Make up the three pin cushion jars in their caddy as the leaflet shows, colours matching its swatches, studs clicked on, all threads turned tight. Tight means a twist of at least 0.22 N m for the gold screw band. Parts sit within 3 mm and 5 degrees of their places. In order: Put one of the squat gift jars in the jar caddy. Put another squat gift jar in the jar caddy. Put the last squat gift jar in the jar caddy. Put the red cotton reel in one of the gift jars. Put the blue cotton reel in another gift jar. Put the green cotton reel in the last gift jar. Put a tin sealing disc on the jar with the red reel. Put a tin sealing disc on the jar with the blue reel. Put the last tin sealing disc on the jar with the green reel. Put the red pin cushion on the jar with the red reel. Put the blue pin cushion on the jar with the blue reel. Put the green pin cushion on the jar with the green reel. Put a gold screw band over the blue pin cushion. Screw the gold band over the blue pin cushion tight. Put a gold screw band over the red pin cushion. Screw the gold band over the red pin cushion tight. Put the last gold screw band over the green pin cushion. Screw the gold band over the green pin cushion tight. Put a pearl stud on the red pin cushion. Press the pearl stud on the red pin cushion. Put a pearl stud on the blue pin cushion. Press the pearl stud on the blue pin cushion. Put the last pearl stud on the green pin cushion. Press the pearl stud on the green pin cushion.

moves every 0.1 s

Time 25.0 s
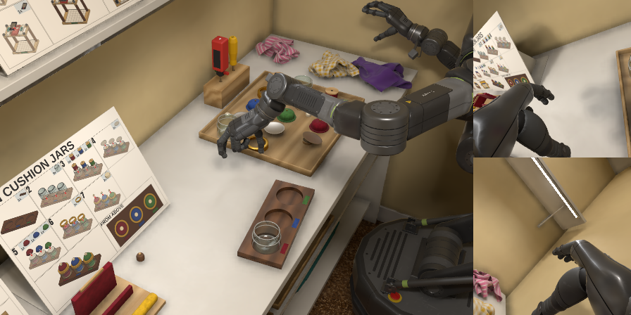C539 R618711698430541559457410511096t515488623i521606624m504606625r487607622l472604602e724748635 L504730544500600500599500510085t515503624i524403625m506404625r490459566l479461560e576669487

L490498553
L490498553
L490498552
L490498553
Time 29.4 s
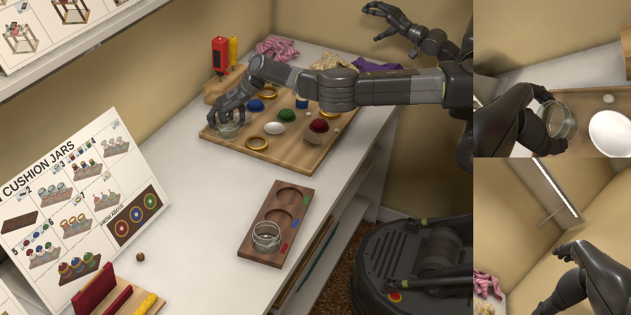C539 R618712698430541559457410511096t515488623i521606624m504606625r487607622l472604602e724748635 L494746596500600500599500510063t515492624i524414625m506415625r490460560l479460554e562677535

L501494500r500499497l500499498
L501487499
L502476495
L504466488r499499499l500499499
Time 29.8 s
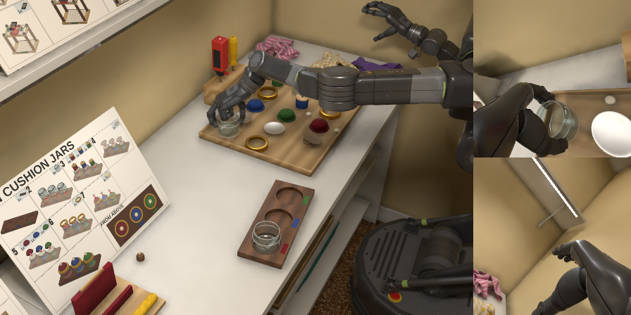C539 R618712698430541559457411511096t515488623i521606624m504606625r487607622l472604602e724748635 L494741596500600500599500510063t515492624i524414625m506415625r490459557l479459552e562675533

L509467476
L513478462
L517490452
L518496448e512491447
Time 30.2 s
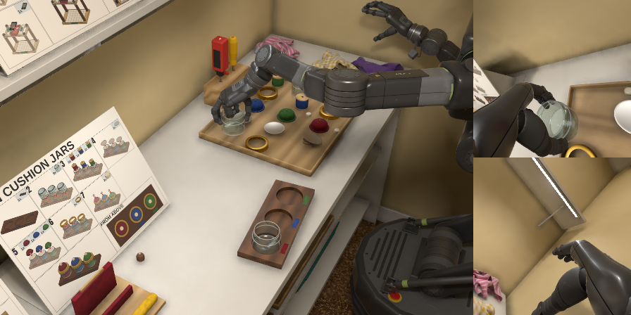C539 R618712698430541559457410511096t515488623i521606624m504606625r487607622l472604602e724748636 L499732582500600500599500510063t515492624i524414625m506415625r490458556l478458551e564669516

L518498449e515495449
L518499450e518498451
L518499449
L518499450
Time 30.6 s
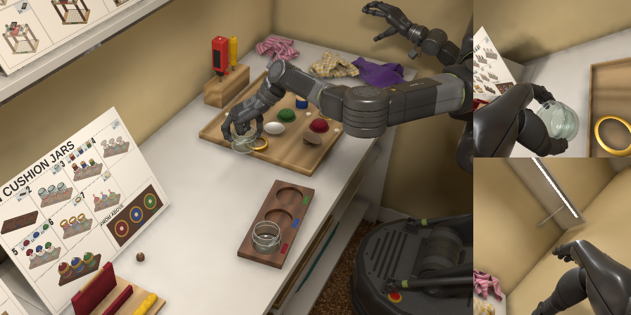C539 R618712698430541559457410511096t515488623i521606624m504606625r487607622l472604602e724748636 L506731560500600500599500510063t515492624i524414625m506415625r490458556l478458551e571668496

L517499450
L517499450
L518499451
L518499451
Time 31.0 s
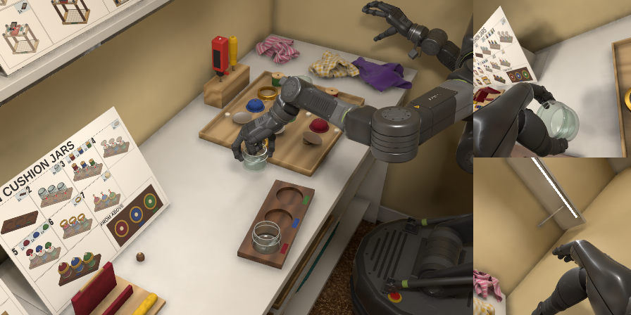C539 R618711698430541559457410511096t515488623i521606624m504606625r487607622l472604602e724748636 L514732539500600500599500510063t515492624i524414625m506415625r490458556l478458551e584669478

L517499450
L517498451
L517499451
L517499450
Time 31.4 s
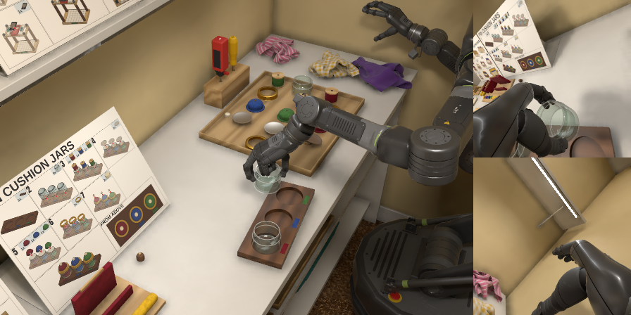C539 R618711698430541559457410511096t515488623i521606624m504606625r487607622l472604602e724748636 L521731518500600500599500510063t515492624i524414625m506415625r490458556l478458551e601672464

L516502455
L513505464t500478498r500499499
L508509476
L504510488
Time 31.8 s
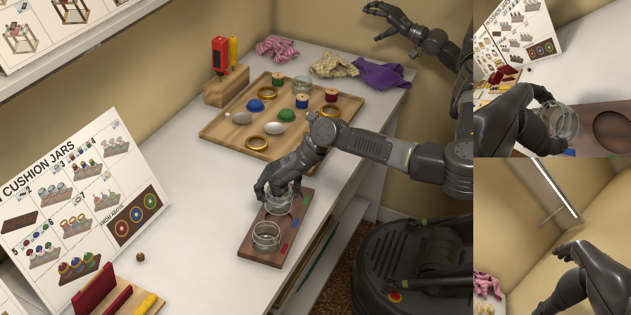C539 R618711698430541559457410511096t515488623i521606624m504606625r487607622l472604602e724748636 L527734502500600500599500510063t515492624i524414625m506415625r490457556l478458551e614674457

L501507496
L500503499
hold
hold
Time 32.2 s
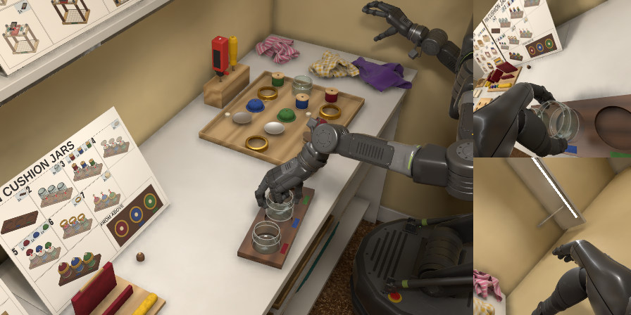C539 R618711698430541559457410511096t515488623i521606624m504606625r487607622l472604602e724748636 L527736500500600500599500510063t514492624i524414625m506415625r490457556l478458551e615674457

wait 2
L499499502
L498499503
hold
L499499502
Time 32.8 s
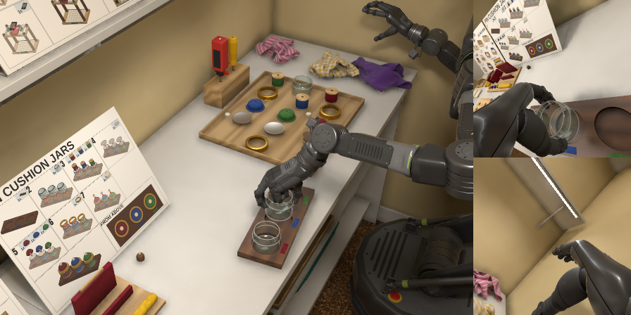C539 R618711698430541559457410511096t515488623i521606624m504606625r487607622l472604602e724748636 L527736501500600500599500510063t514492624i524414625m506415625r490457556l478458551e614674457

hold
hold
L500504502
L500510502
L500515501
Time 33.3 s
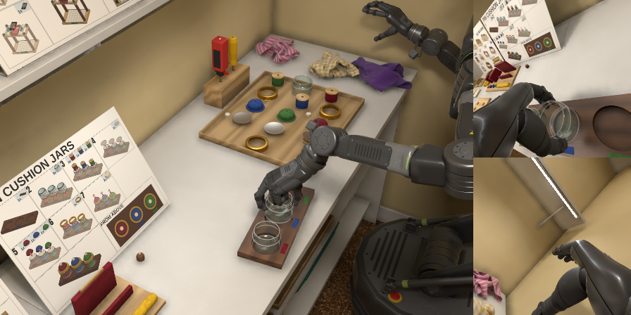C539 R618711698430541559457410511096t515488623i521606624m504606625r487607622l472604602e724748636 L527738501500600500599500510063t514492624i524414625m506415625r490457556l478458551e614674457

L499515501
L500512501
L500509502
L500505501
